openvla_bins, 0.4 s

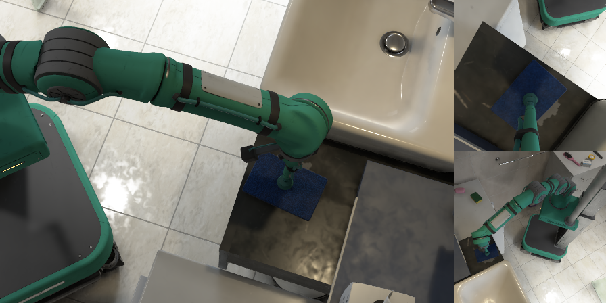R 117 67 1542, -3 37 93, -43 -84 32, 40. Camera 1450, 2 -37 -93

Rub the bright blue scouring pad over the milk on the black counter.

142 89 144 128 128 128 255
